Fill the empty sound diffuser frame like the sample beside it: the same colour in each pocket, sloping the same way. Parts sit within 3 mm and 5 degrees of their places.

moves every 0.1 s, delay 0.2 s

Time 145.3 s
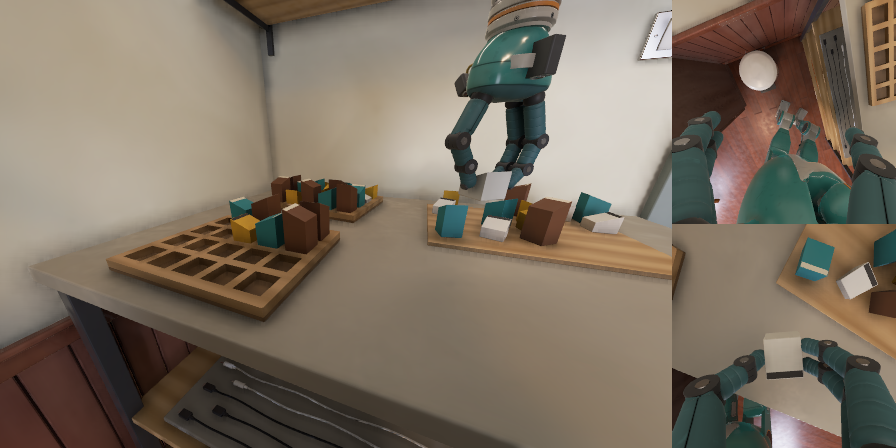C520 R543509323501600500596499526034t500474645i512524646m488525646e614443295 L427475248500600500567500575126t500575645i512426647m488426647e372434200 E474520

R435500495500480501500
R435500495500480501500
R435500496500480501500
R435500496500480501500e436502523
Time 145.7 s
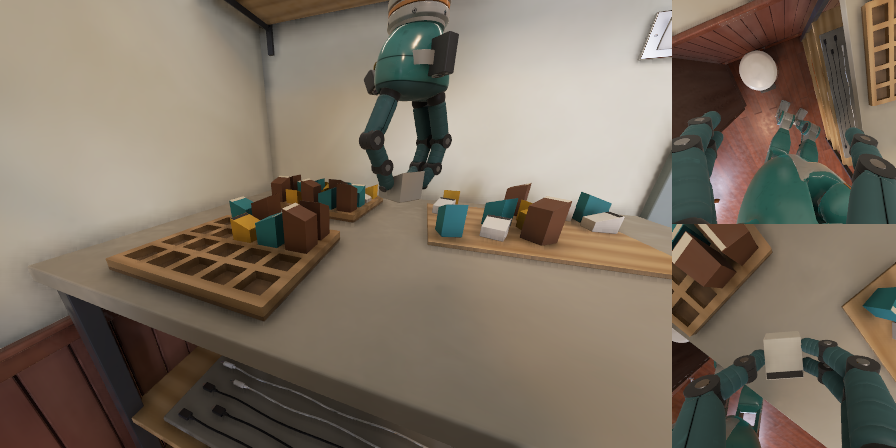C520 R515509321501600500584499554034t500474645i512524646m488525646e592443315 L427475248500600500567500575126t500575645i512426647m488426647e372434200 E474520

R435500495500480501500e436501516
R435500495501481501500e437502510
R436502495501482500500e436505505
R436502495500483501500
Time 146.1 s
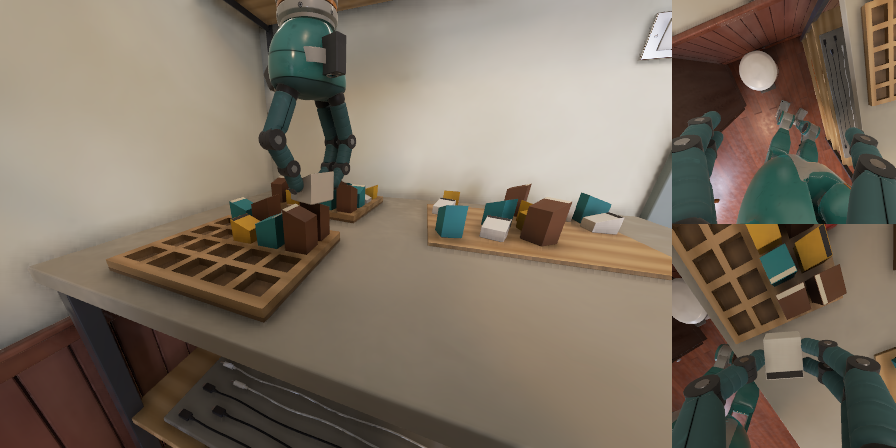C520 R487509319500600499565500576034t500474645i512524646m488525646e565444325 L427475248500600500567500575126t500575645i512426647m488426647e372434200 E474520

R437509495500484501500
R440514496501485501500
R458525497501489501500
R477534499500494501500
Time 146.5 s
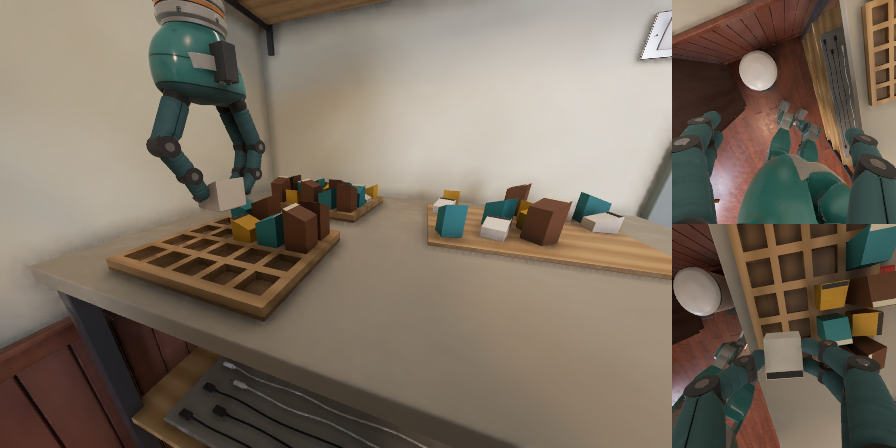C520 R460511317500600500544500590034t500474645i512524646m488525646e537447326 L427475248500600500567500575126t500575645i512426647m488426647e372434200 E474520

R492533500
R499526500
R501517500
R500511500
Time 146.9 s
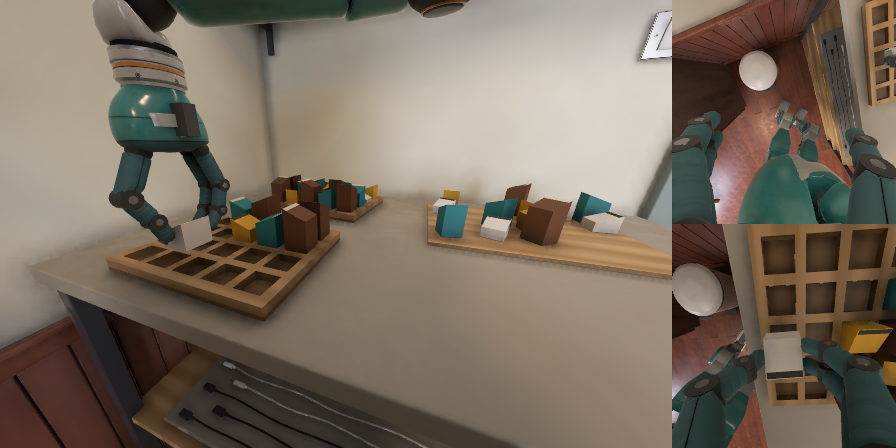C520 R451524316500600499537500593034t500474645i512524646m488525646e525455323 L427475248500600500567500575126t500575645i512426647m488426647e372434200 E474520

hold
R501502500
hold
hold
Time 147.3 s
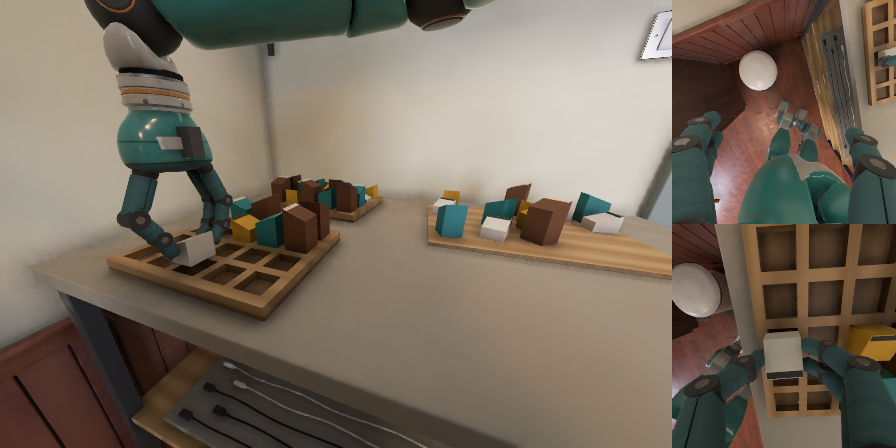C520 R451528316500600500537500593034t500474645i512524646m488525646e525458324 L427475248500600500567500575126t500575645i512426647m488426647e372434200 E474520

R500503500
R500506500500501500500
R500507500
R500506500500501500500
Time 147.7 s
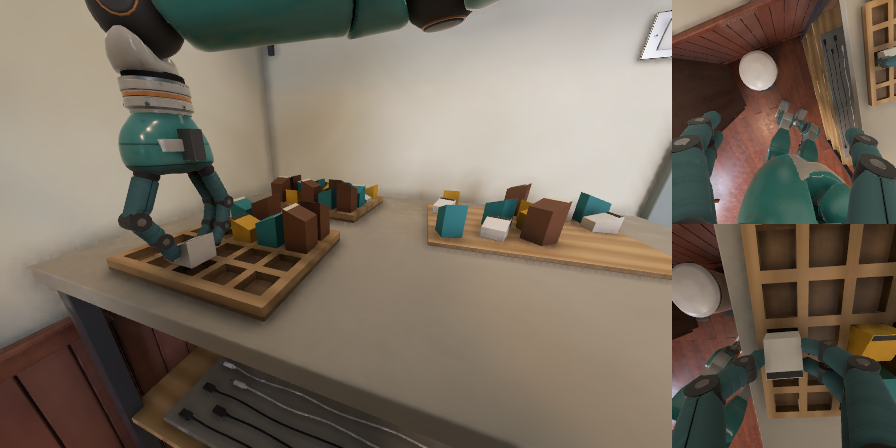C520 R451529316500600500537500593034t500474645i512524646m488525646e525459324 L427475248500600500566500575126t500575645i512426647m488426647e372434200 E474520

R500506500
R500506500
R500506500
R500506500
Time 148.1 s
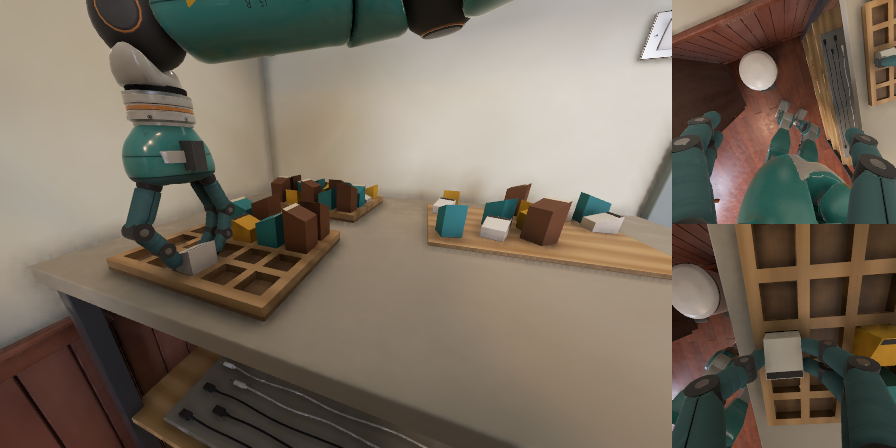C520 R451532316500600500538500592034t500474645i512524646m488525646e525460324 L427475248500600500566500575126t500575645i512426647m488426647e372434200 E474520

R500504500
hold
hold
Rt500507498i500494499m500494499
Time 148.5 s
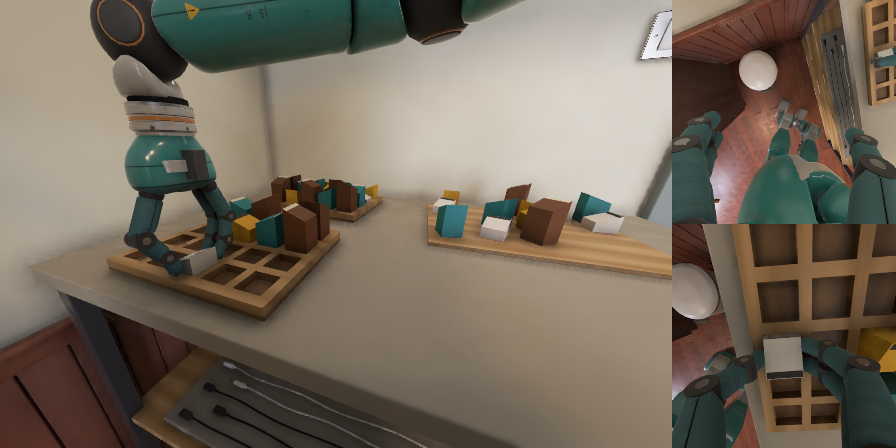C520 R451534316500600500538500592034t500474645i512524646m488525646e524461324 L427475248500600500567500575126t500575645i512426647m488426647e372434200 E474520

Rt500503500i500498500m500498500
Rt500499500i500501500m500501500
Rt500498500i500502500m500502500
Rt500497500i500503500m500503500
Rt500496500i500504500m500504500
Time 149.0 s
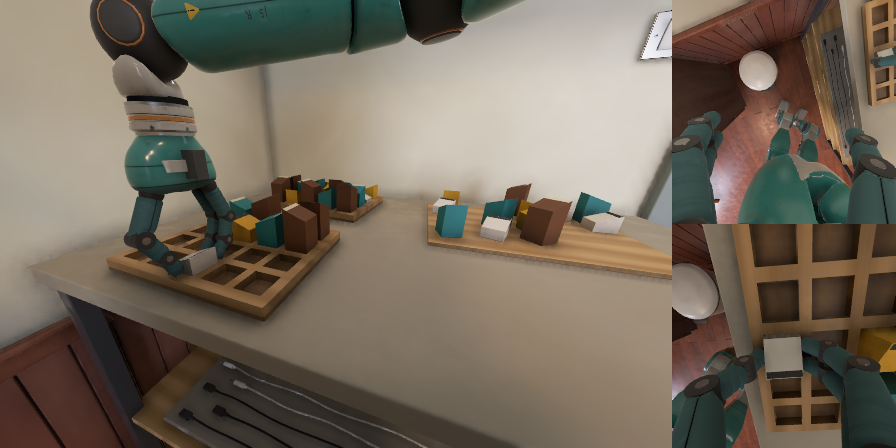C520 R451533316500600500538500592035t500473646i512525647m488525647e524461324 L427475248500600500567500575126t500575645i512426647m488426647e372434200 E474520

Rt500497500i500504500
Rm500503500
Rt500499500i500502500
hold
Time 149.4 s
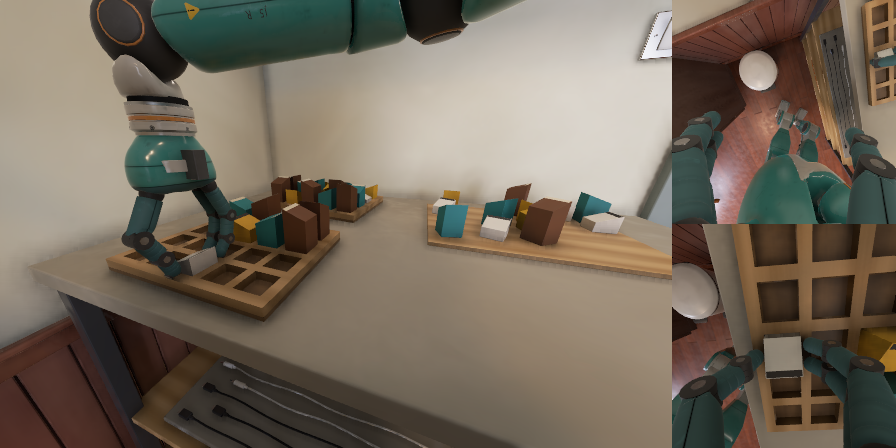C520 R451533316500600500538500592043t500469646i512529647m488529647e524461324 L427475248500600500567500575126t500575645i512426647m488426647e372434200 E474520

R500499500
R500490500e499490499
R500479500e501485499
R500466500
R504460500
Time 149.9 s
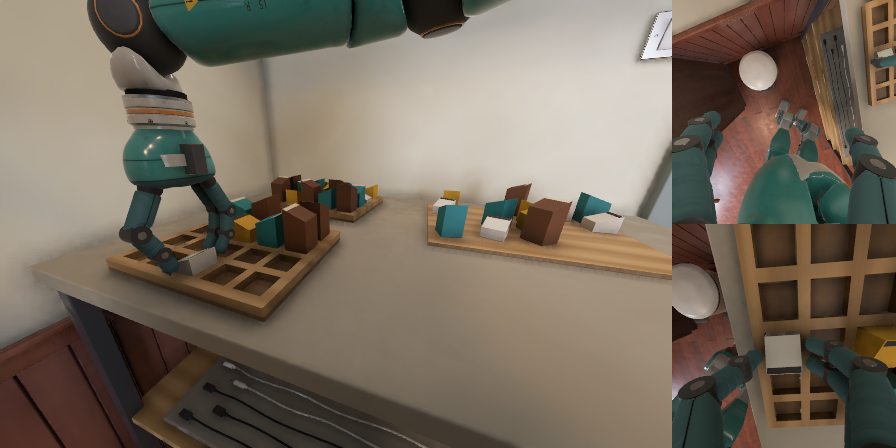C520 R451531316500600500538500592045t500468646i512531647m488531647e524460324 L427475248500600500566500575126t500575645i512426647m488426647e372434200 E474520

R522462504500504500500
R542470509500507500500
R554480511500509500500
R558488512500510500500
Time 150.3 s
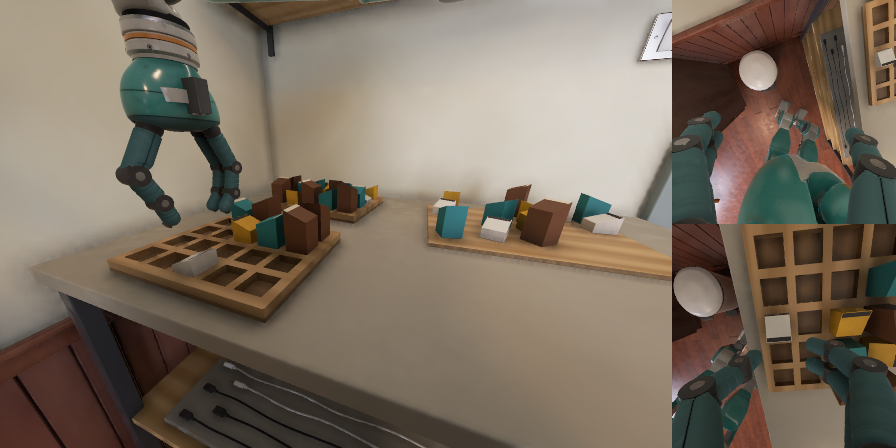C520 R457516317500600500542500591045t500468646i512531647m488531647e529452324 L427476248500600500567500575126t500575645i512426647m488426647e373434199 E474520

R560494512499511499500e558490501
R561497512499511499500
R560498512500511499500
R560499512500512499500
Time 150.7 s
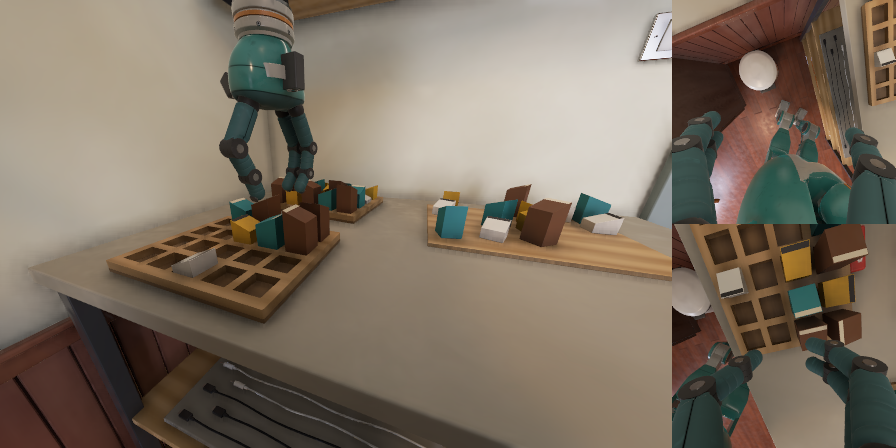C520 R482511322499600500555500584045t500468646i512531647m488531647e554447327 L427476248500600500567500575126t500575645i512426647m488426647e372435199 E474520

R560497512500512500500
R560497512499512500500
R560498512499512499500
R561498512500512499500
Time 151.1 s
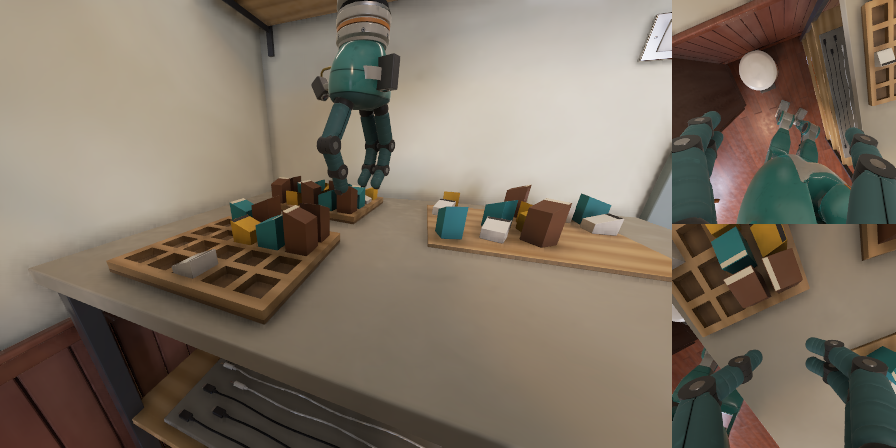C520 R508510327499600500569500573045t500468646i512531647m488531647e580446322 L427476248500600500567500575126t500575645i512426647m488426647e372434199 E474520

R561498512500512499500
R560498512500512500500
R560498513500512500500
R560497513500512499500
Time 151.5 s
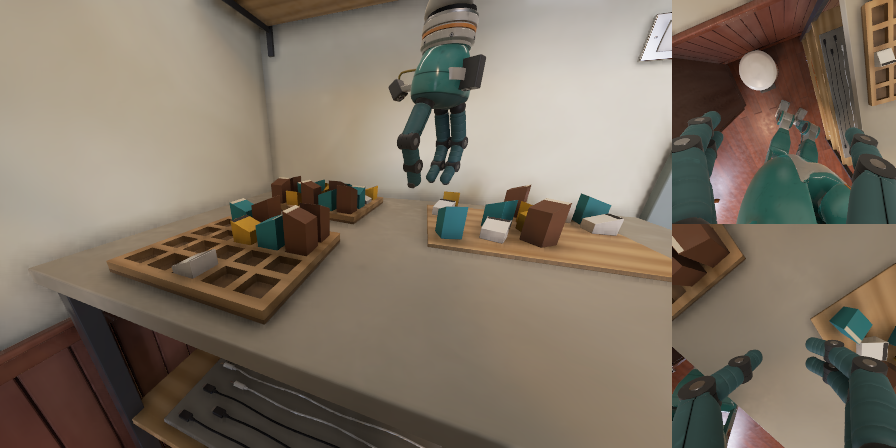C520 R534509333500600500581500559045t500468646i512531647m488531647e602445309 L427476248500600500567500575126t500575645i512426647m488426647e372434199 E474520

R560498512500512499500
R561499511500511499500e523499465
R561501512500511499500e520502468
R559503512500510500500e515501473
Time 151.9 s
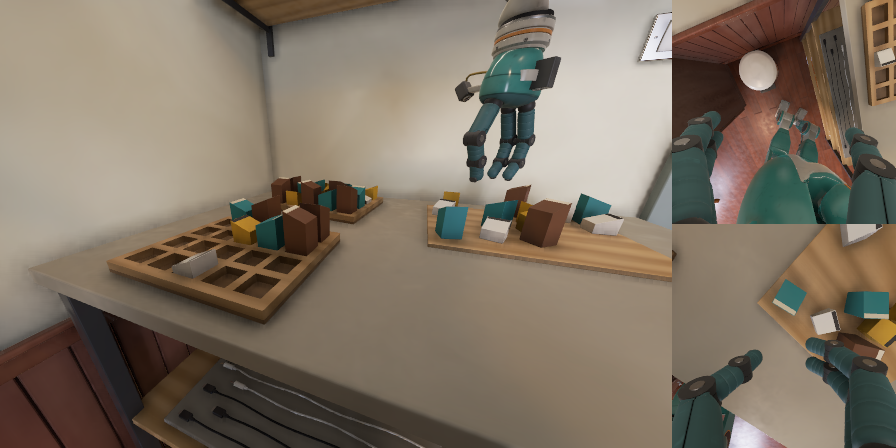C520 R559508338499600500590501544045t500468646i512531647m488531647e616443293 L427476248500600500567500575126t500575645i512426647m488426647e372434199 E474520

R552506511500509500500
R542512508500507499500
R527514505501504499500
R514514503500502499500
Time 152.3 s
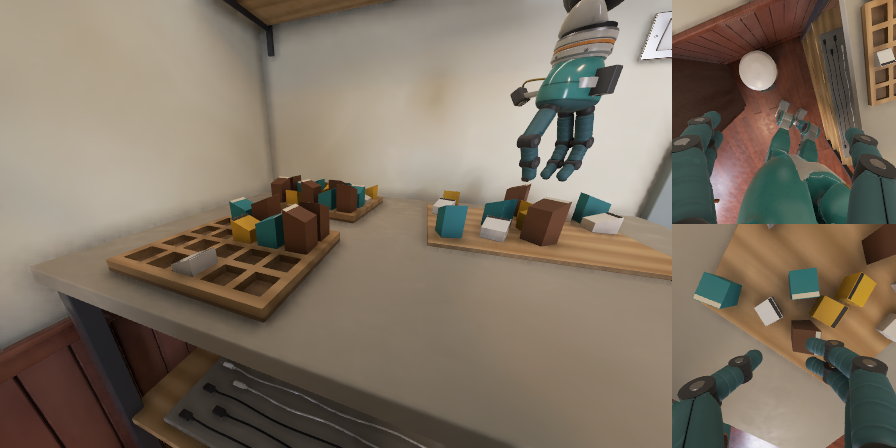C520 R583510343499600499595501531045t500468646i512531647m488531647e623442281 L427475248500600500566500575126t500575645i512426647m488426647e372434199 E474520

R505509501
hold
R500500500
hold
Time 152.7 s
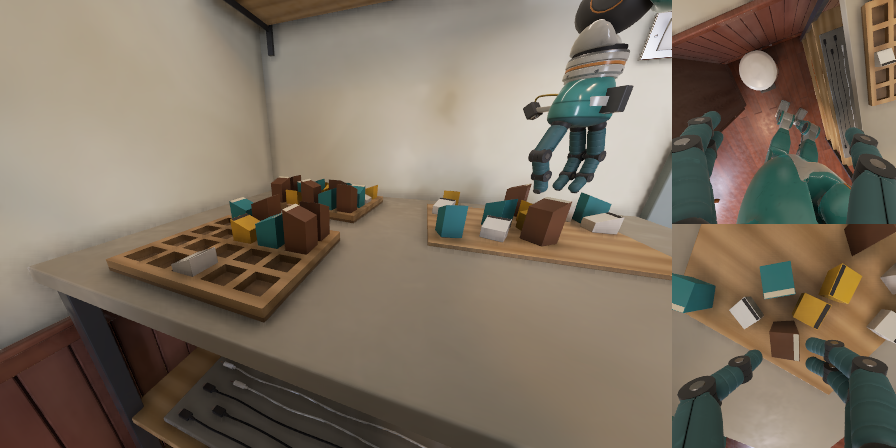C520 R589515344500600499596500528045t500468646i512531647m488531647e624442279 L427475248500600500566500575126t500575645i512426647m488426647e372434199 E474520

R500502500
R500510499
R500519498
R499522498
R499519499
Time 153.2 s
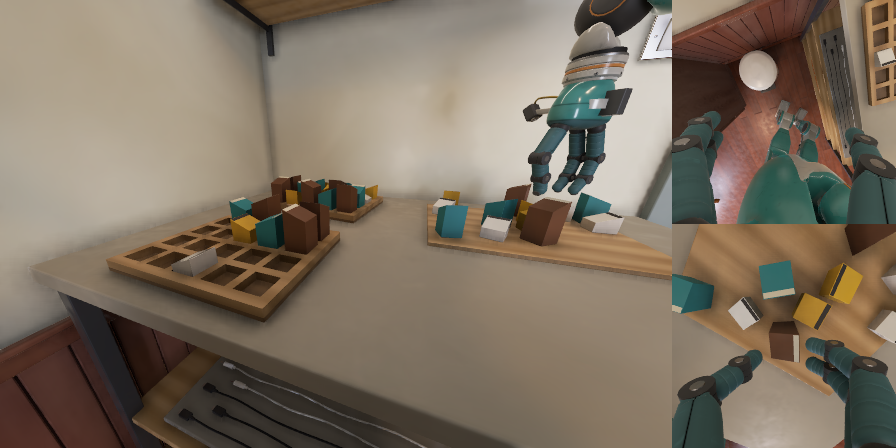C520 R589516344500600500596500528045t500468646i512531647m488531647e624442280 L427475248500600500567500575126t500575645i512426647m488426647e372434200 E474520

R500514500
R500510501501500499500
hold
hold
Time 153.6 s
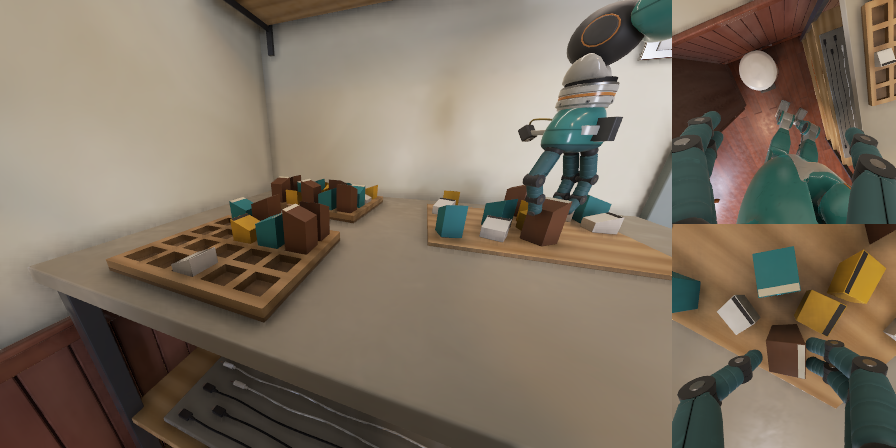C520 R588524343500600499596500528045t500468646i512531647m488531647e623443281 L427475248500600500567500575126t500575645i512426647m488426647e372434200 E474520

hold
Rt500505500i500494500m500495500
hold
Rt500505500i500494500m500495500
Rt500505500i500494500m500495500
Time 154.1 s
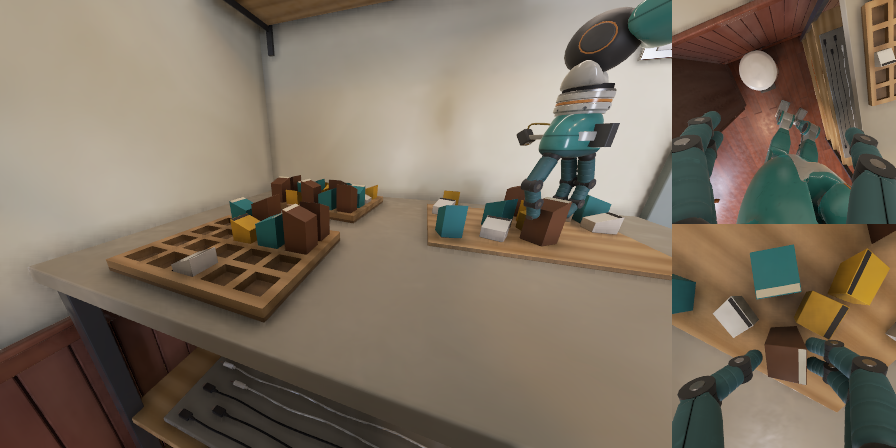C520 R588526344501600500596499528044t500469646i512530647m488530647e623443282 L427475248500600500567500575126t500575645i512426647m488426647e372434200 E474520

Rt500501500i500499500m500495500
Rt500502499i500498499m500499499
Rt500506498i500495498m500497499
Rt500511497i500492498m500494498
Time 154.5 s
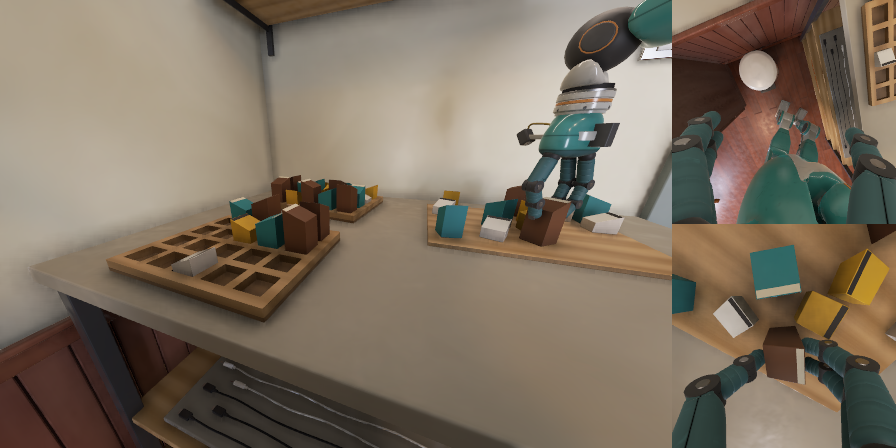C520 R588526344501600500596499528035t500473646i512525647m488525647e623443282 L427475248500600500567500575126t500575645i512426647m488426647e372434200 E474520

R500495500t500511497i500492498m500493498 L504500502
R500485499m500492498 L510501505500501500500
R500473500 L518503509500503500500
R499463501 L525504512500504500500
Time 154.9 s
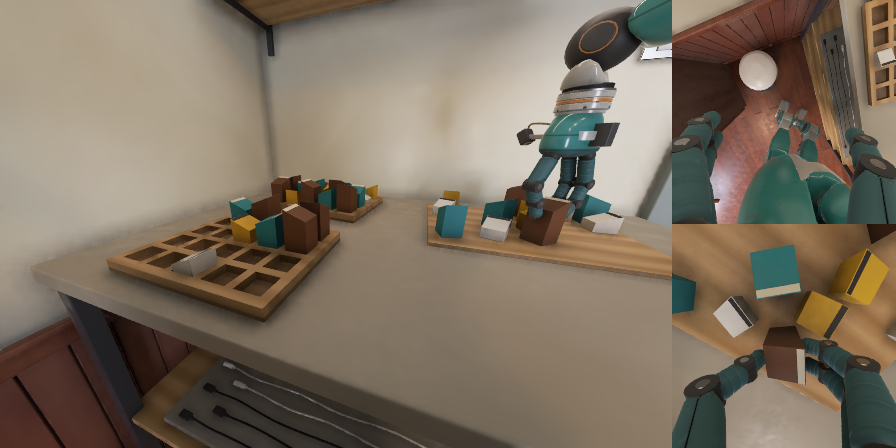C520 R588525344501600500596499528034t500474645i512525647m488525646e623443282 L427475248500600500566500575126t500575645i512426647m488426647e372434200 E474520

R488461504499498500500 L525504511500504500500
R468467509499495501500 L519503509500503500500
R451477514500492500500 L510502505
R444486517500491500500 L504501502
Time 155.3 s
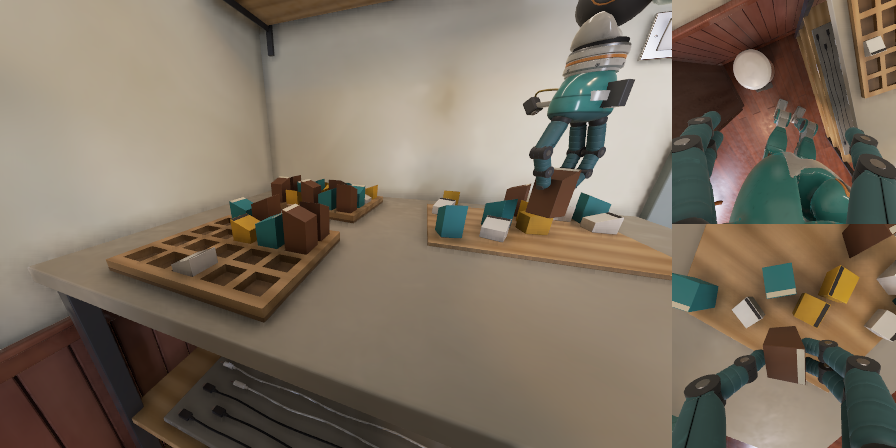C520 R587511344501600500596499529034t500474645i512525647m488525646e623442280 L436477253500600500570500571126t500575645i512426647m488426647e375433213 E474520

R442492517500490500500
R442495517500490500500
R442497517500490500500e465501539
R442498517500489501500
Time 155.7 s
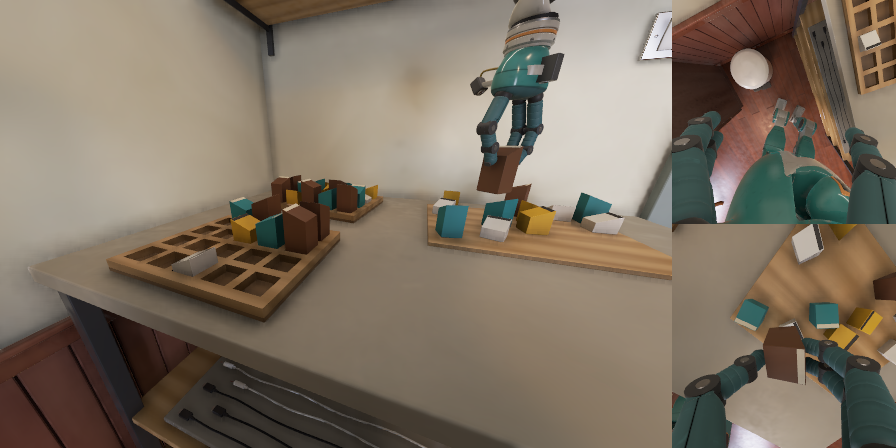C520 R564504350501600500591500541034t500474645i512525647m488525646e615443295 L439477254500600500571500570126t500575645i512426647m488426647e376432217 E474520

R442497517500489501500
R443499516500489500500
R442498516501489500500
R442498517501489501500
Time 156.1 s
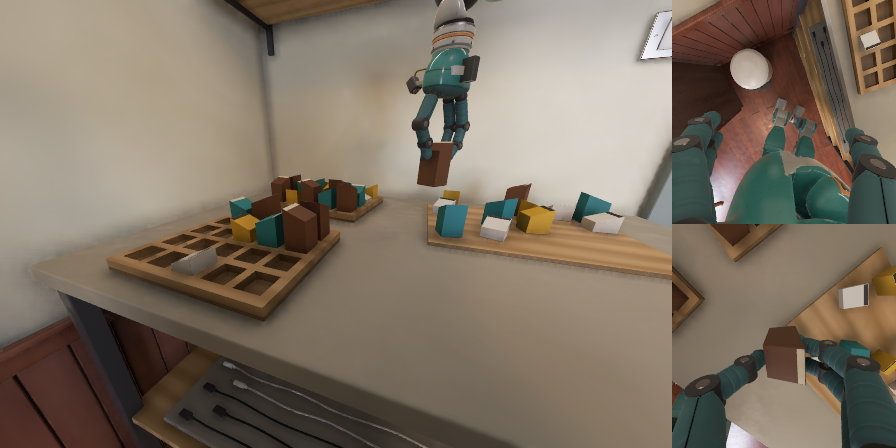C520 R540502358500600500584500555034t500474645i512525647m488525646e598444311 L439477254500600500571500570126t500575645i512426647m488426647e376432217 E474520

R442498517500489501500
R442498517500489500500
R442497517501489500500
R443498516501490500500
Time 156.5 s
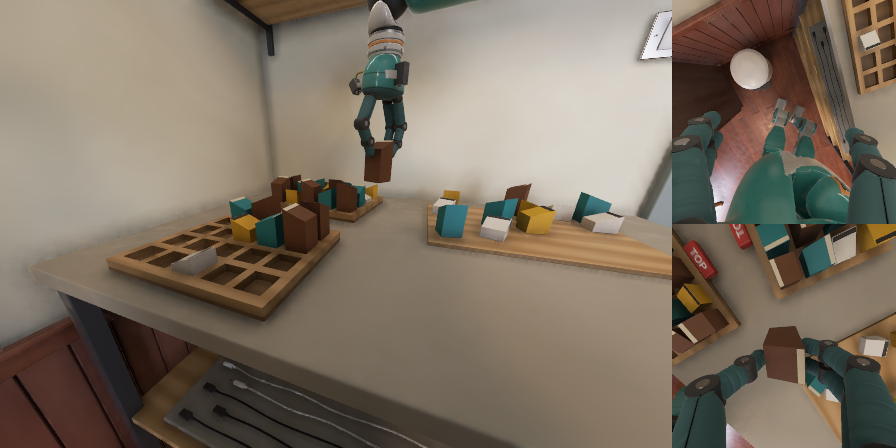C520 R515502365500600499573500568034t500474645i512525647m488525646e577446323 L439477254500600500571500570126t500575645i512426647m488426647e376432217 E474520

R446498515501491501500
R453498514501493501500
R464498511501495500500
R475499508500496500500
